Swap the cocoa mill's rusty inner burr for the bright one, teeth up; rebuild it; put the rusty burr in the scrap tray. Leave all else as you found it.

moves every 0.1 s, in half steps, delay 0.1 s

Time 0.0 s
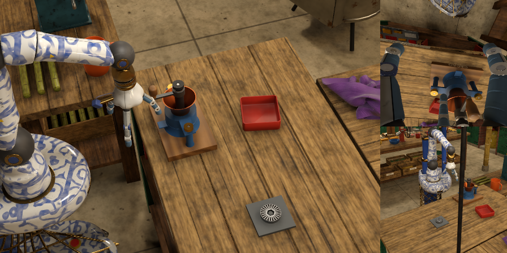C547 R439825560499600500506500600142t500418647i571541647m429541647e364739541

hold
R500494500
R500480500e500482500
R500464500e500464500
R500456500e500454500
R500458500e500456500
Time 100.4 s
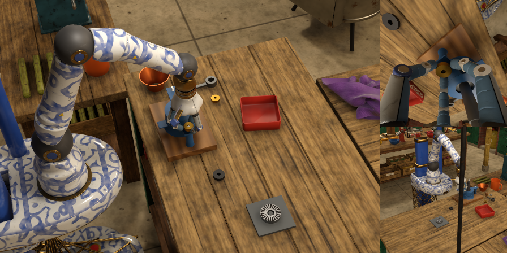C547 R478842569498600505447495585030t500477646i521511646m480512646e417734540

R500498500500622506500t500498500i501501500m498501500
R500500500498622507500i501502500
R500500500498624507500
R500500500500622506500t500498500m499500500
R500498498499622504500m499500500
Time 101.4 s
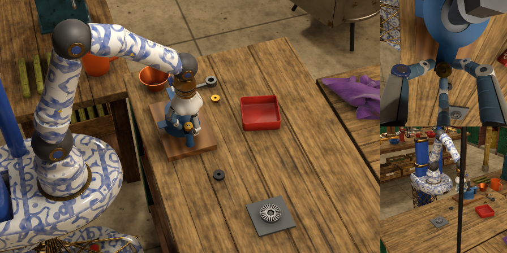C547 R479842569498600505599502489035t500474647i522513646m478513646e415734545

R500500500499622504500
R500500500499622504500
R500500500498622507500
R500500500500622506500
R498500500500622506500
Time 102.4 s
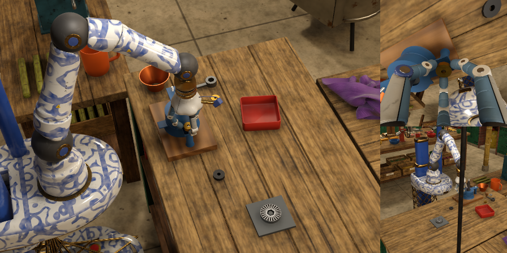C547 R479842569498600505431502428028t500479647i519511647m481511646e413735552

R500500500500504500500t500508496i489494494m509495495
Rt500513494i484491491m514491492
R500500500500492500500t500513494i483491491m515491492
R500498498500450498500t500513494i483490491
R500498498501404496500i483490490m515492492
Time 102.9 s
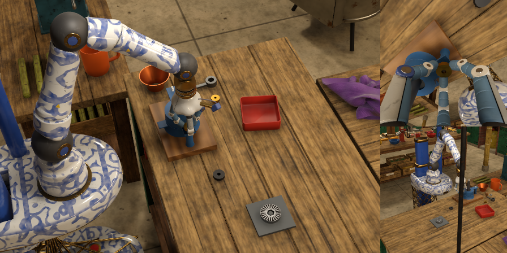C547 R479843569498600505424502435023t500481646i517510646m483509645e413735553

R500498498500382494500t500514494i482489490m517493492
R500498500502378493500t500514493
R500498500501378496500i483488490
R500498500501378496500
R500498500502378493500
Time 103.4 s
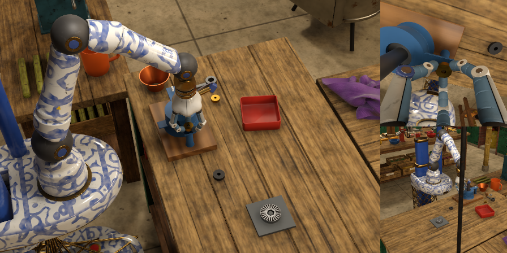C547 R478842569498600504513505401023t500481646i517510646m483509645e414734549

R500498498502378493500
R502498500500378494500
R502498500501378496500
R500498500503376495500
R500498500503376495500
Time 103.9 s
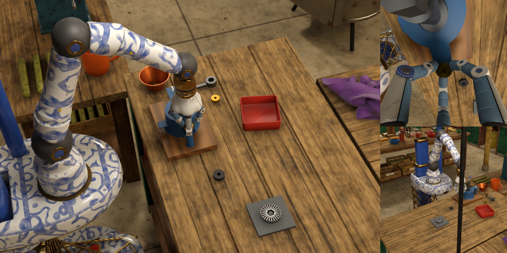C547 R478842569498600504595503469023t500481646i517510646m483509645e415734546

R500498500502378493500
R500498502502378493500
R500498500500378494500
R500498500500378494500i483487489m517494492
R500498502503378495500
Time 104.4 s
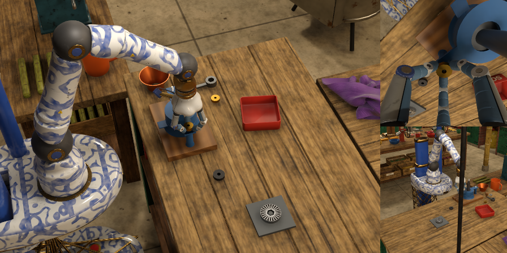C547 R479842569499600504569498572023t500481646i517510647m483509645e416734543

R500498500503378495500
R498498500501378496500
R498500500500378494500
R498500500500378494500
R498500500501378496500
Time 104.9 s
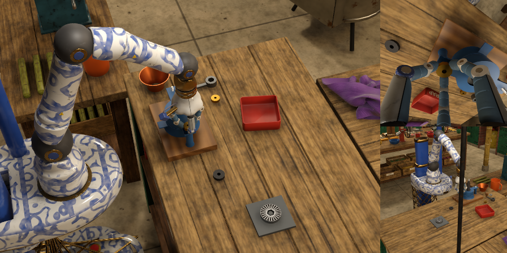C547 R479842569498600504466495594023t500481646i518509647m484510645e417734540

R498500500501376496500
R498500499503380495500
R498496499503398495500i481488489m515492492
R500494498501422496500
R500496498500456498500
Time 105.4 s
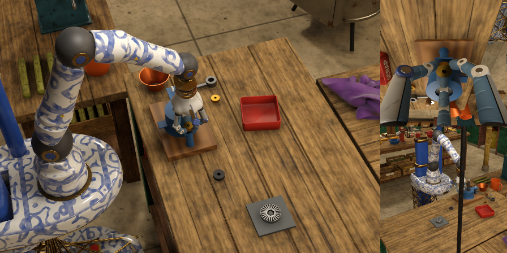C547 R479842569498600505401497515023t500481646i518509647m484510645e418734537

hold
hold
hold
R500492500500484498500
R500484500500472498500
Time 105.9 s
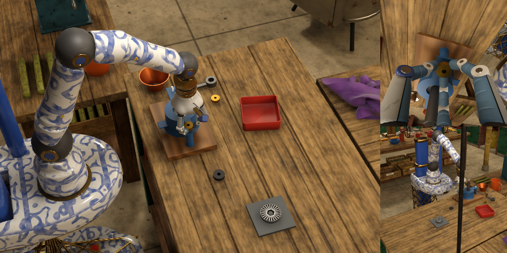C547 R479842569498600505400498496023t500481646i518509647m484510645e418734537

R498476499502478500500
R500472498
R501470489500506500500
R503474479498514500500i480489488
R502496460498524500500
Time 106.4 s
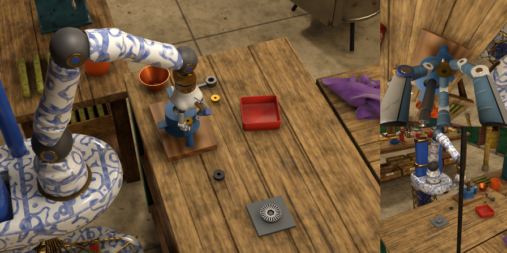C547 R479836568498600505401499484023t500481646i518509647m484510645e415733536

R505520445498534500500
R507544430496554501500
R508560424496572501500
R506570426496580501500
R507574428496582501500
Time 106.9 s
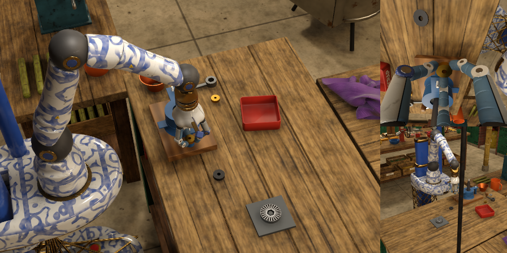C547 R480843553499600503403498524023t500481646i518510646m484510645e416733534

R506574435496572499500
R506572443498558499500
R502560458498538499500
R501548473498524499500
R501532487
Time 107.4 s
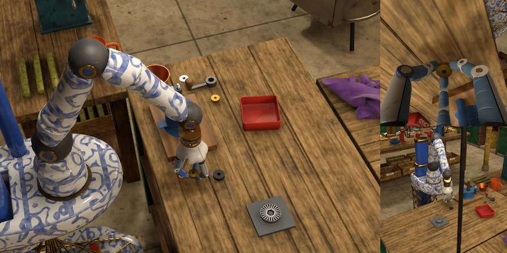C547 R481861537500600501432499574023t500481646i518510646m484510645e427738531

R501522496
hold
R498502500500500500500
hold
hold
R500500500
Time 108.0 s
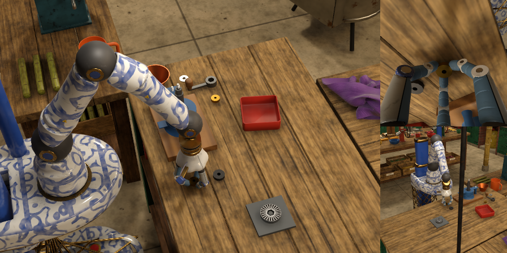C547 R481866535500600500436500577022t500481646i518510646m484510645e430740531

hold
hold
hold
R500500500
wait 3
Rt500509496i487491493m511495495
Rt500503499i496497498m503499499
Rt500499500i500501500m499500500
Rt500499500i501501500m499500500
Rt500498500i501501500m498501500
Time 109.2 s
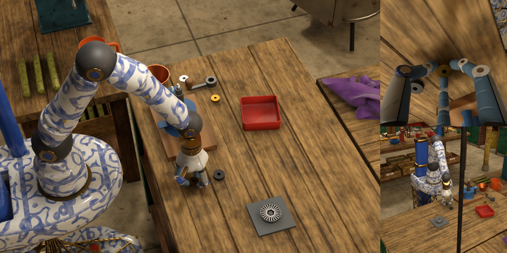C547 R481866535500600500436500577026t500480646i519511647m482510646e430740531

Rt500498500i502501500m498501500
Rt500498500m498501500
Ri502501500m499501500
R500498500
R500486500i502501500
R499470504t500498500i502501500m499501500
R496444517m498501500
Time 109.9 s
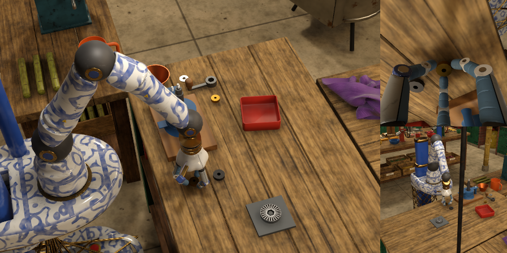C547 R481864536500600500436500577031t500477646i522512646m480512646e430740531

R494424532t500498500i501501500
R490412552m498501501
R487410565500502502500t500499501
R487412573500512502500
R486416578500526502500t500499500
